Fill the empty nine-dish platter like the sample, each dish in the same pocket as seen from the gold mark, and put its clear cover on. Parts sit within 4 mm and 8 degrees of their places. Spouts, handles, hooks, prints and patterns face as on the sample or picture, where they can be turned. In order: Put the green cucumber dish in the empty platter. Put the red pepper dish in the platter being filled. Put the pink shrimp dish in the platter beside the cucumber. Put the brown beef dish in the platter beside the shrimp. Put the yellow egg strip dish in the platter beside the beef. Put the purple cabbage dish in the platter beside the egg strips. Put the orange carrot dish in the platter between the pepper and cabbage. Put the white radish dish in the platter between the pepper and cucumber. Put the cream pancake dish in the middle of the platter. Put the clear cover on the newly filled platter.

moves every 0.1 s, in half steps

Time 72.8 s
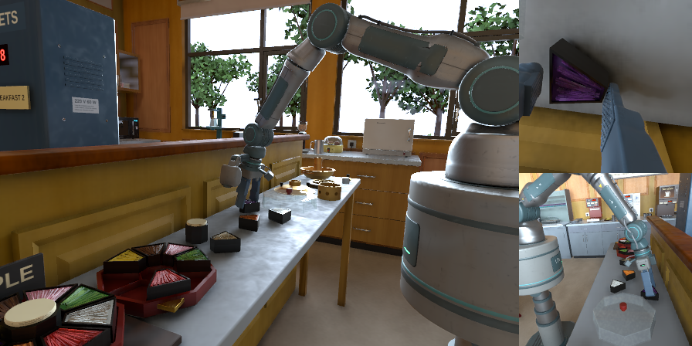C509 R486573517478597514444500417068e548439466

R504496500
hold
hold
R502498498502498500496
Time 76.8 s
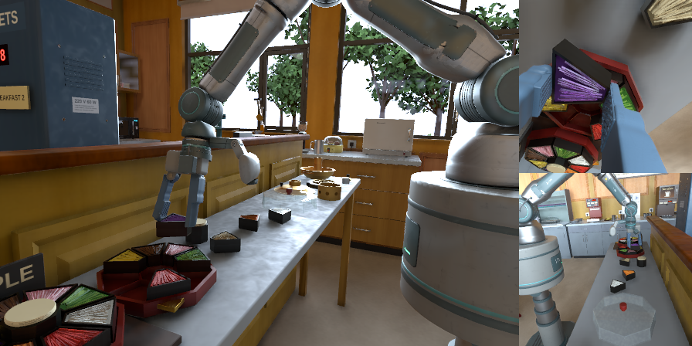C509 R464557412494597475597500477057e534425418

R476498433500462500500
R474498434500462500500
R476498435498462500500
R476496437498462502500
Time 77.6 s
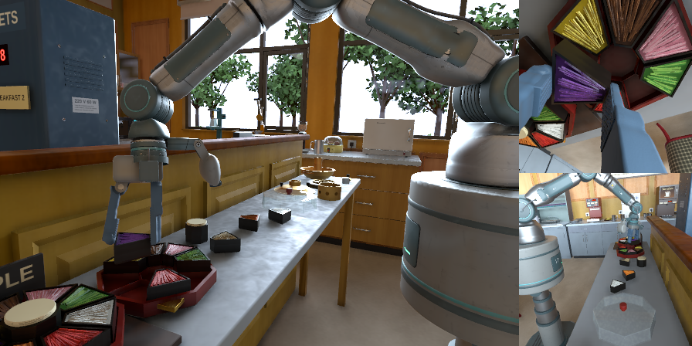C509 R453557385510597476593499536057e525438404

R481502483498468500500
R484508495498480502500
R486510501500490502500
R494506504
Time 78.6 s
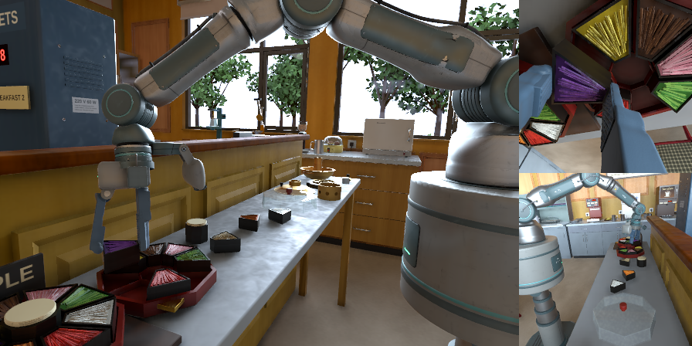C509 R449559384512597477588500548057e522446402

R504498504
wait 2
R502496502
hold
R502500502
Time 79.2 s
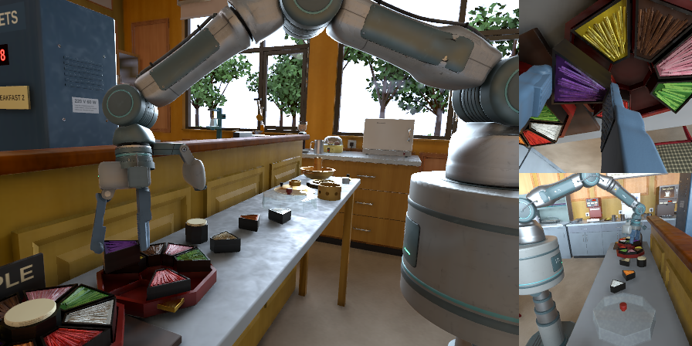C509 R449560385512597477588500548057e522446403

R502506500
R500514500
R500524500
R502530502
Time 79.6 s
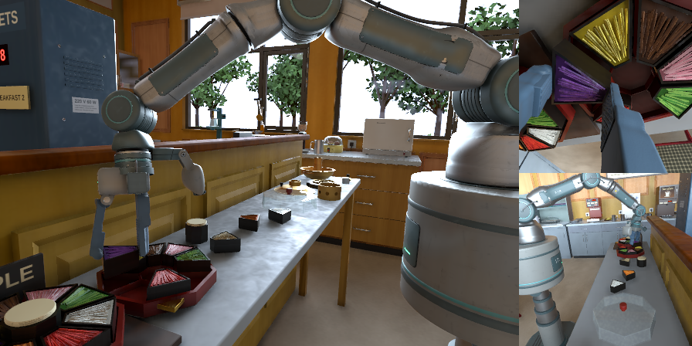C509 R449563385513597477588500548057e521449402

R504528502
R504522502
R502516500
R502510500
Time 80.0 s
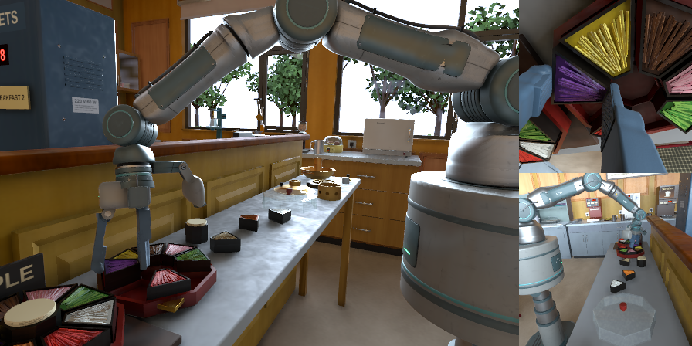C509 R449568385513597477588500548057e520452402

R502506502
R504502502
hold
R504498502500500500510
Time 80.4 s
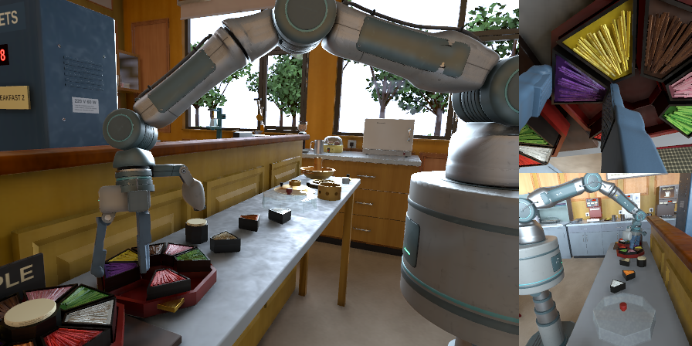C509 R449570384512597477588500548057e519453402

R504496502
hold
hold
R504496502
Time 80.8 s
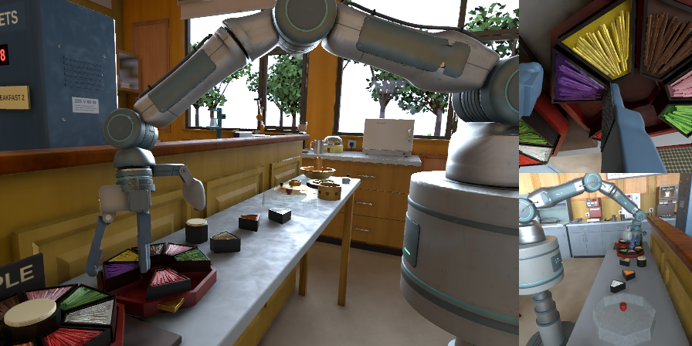C509 R449570385513597477587500549068e519453402

hold
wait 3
R502484502
R504468502
R506456506500502500500
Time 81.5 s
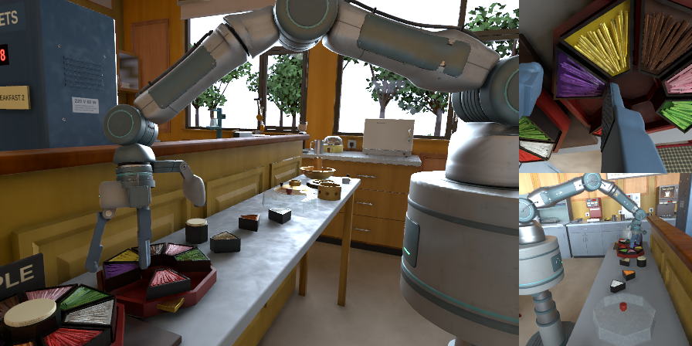C509 R449567385512597477587500548068e520451403

R513456511498504500500
R528470530496508500500
R545486551494512500500
R558494568492514500500
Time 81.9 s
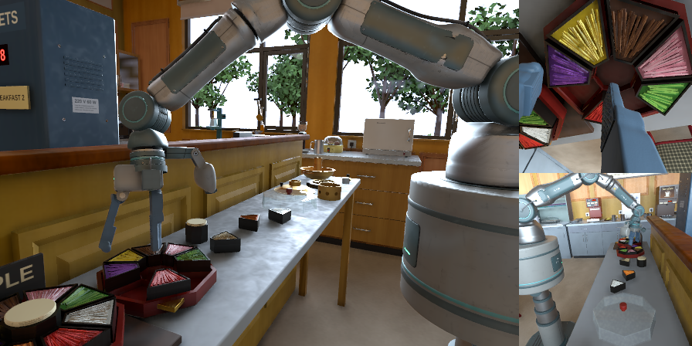C509 R453561389511596475590501544068e524441407

R565496576492514500500
R565496580492514499500
R563496582492516499500
R561496586492516499500
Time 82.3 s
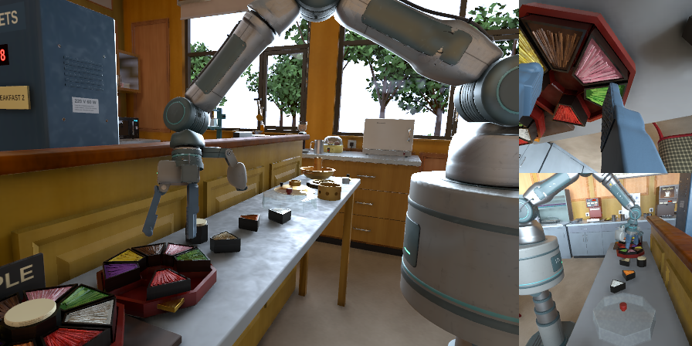C509 R466561405508594468594504534068e529432419

R562496588492514499500
R560496588492514499500
R558498589494514496500
R554498591494514496500
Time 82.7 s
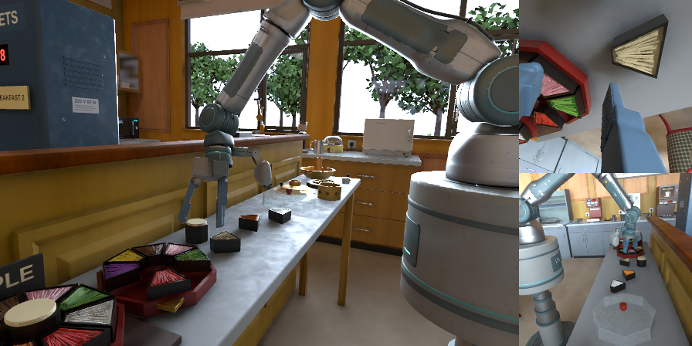C509 R478561424504592461597505523068e535428433

R554498593492514497500
R552496595492516497500
R550496597492516497500
R548498597494514496500
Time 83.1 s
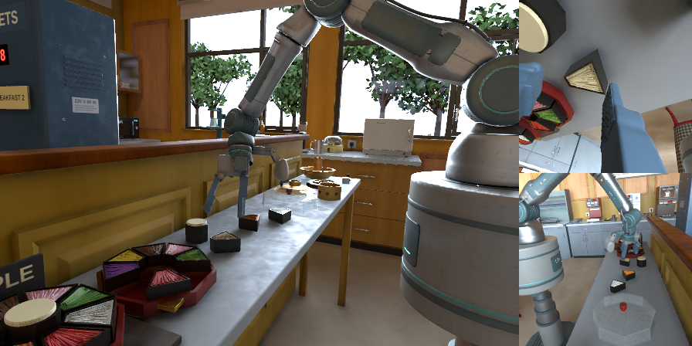C509 R490560446501589455599504510068e542428447

R546498599494514496500
R544496601494514496500
R542496602494514496500
R538500590494514496500
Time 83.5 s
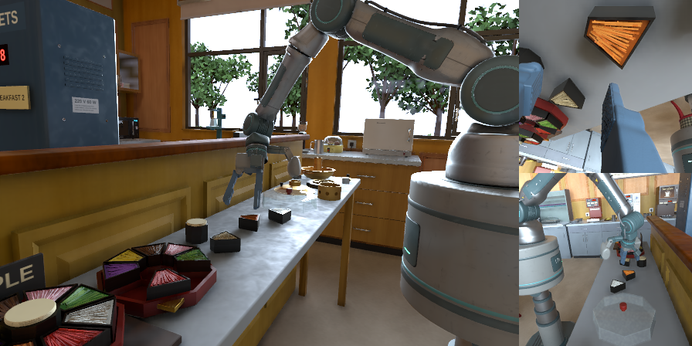C509 R499560468498586450600502499068e549431462

R529504574494514496500
R517512545496508498500
R507516520498504498500
R504512502
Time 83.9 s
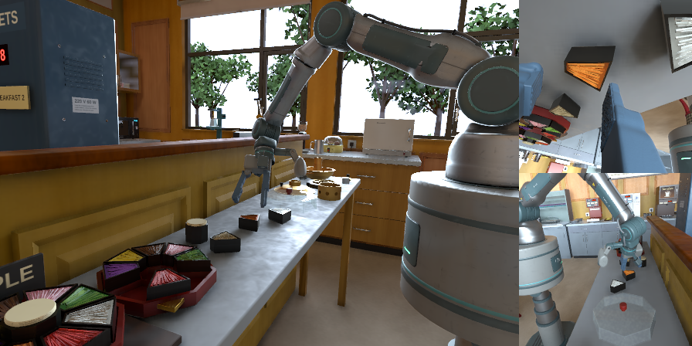C509 R503562479496584447600501493068e552437470

hold
hold
hold
R500498498
hold
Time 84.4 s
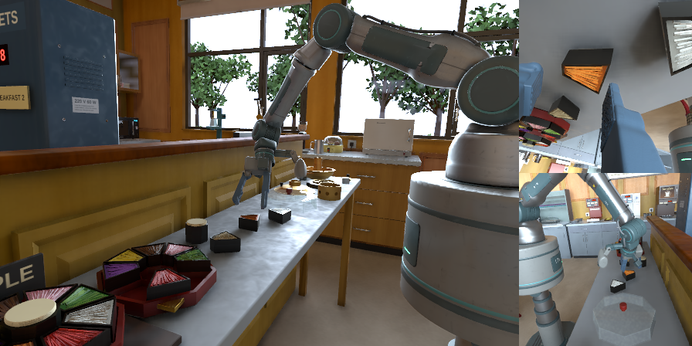C509 R503564479496584447600500492068e552438470

R500502494
R499510484502498502500
R497520476
R496528474
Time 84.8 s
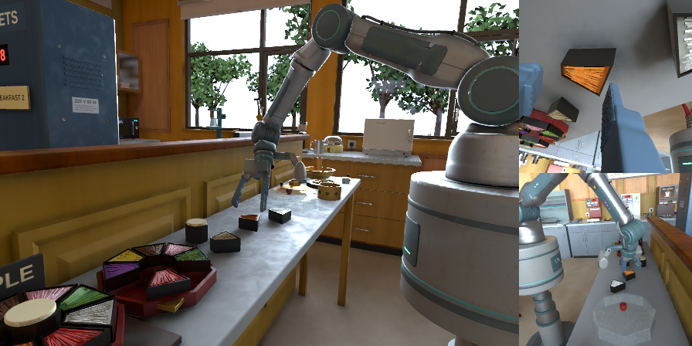C509 R503565478496585447600501493068e550438469

R499530476
R501524482
R501514488
R500506492
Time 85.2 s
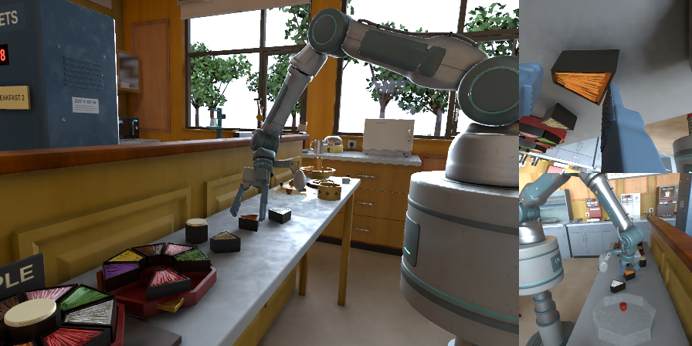C509 R503572473496585447600501493068e548441469

R500500496500500500486
R498498498
hold
hold
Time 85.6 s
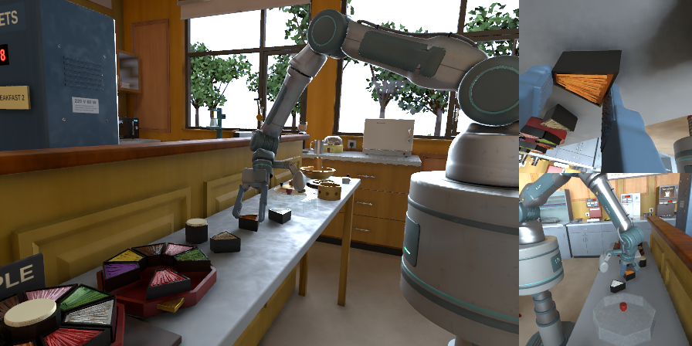C509 R502572473496585447600500493057e548442469

hold
R500498498500500500496
hold
hold
hold
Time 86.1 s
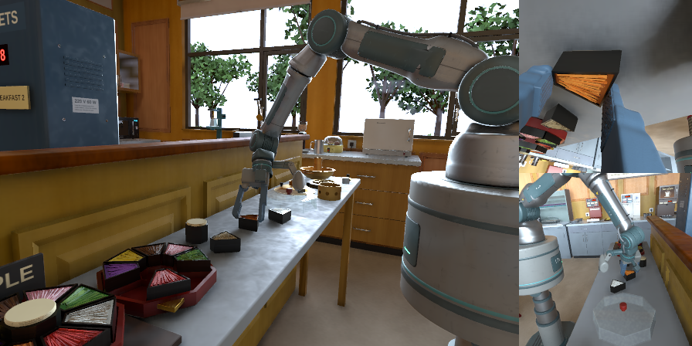C509 R502572473496585447600500493057e548442469

R502484496502500502500
R500466494502504504500
R495440490500514506500
R491426483497526508500
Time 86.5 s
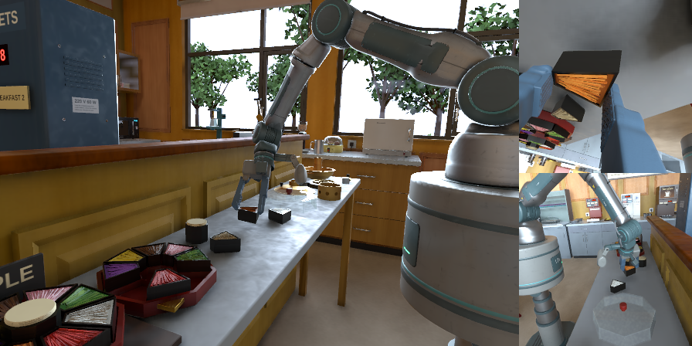C509 R501566472492585448599503489057e550435467

R484434471494534506500
R477454457492538504500
R466476440490538503500
R459490424488536499500
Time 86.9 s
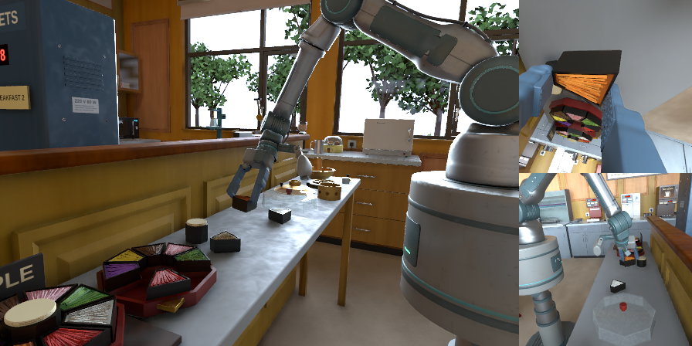C509 R495556462473582449591504459057e554425461

R454496413490536497500
R452496405494538494500
R452496401496538492500
R452496399497536490500
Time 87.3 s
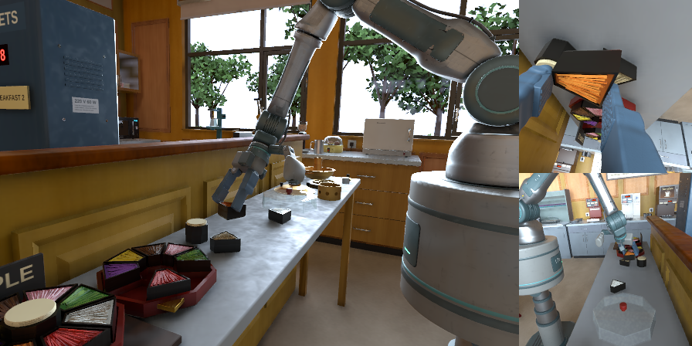C509 R485556442464581454576497436057e549421450

R450498399499534490500
R450498399501532490500
R450498399501532492500
R450496399503532492500
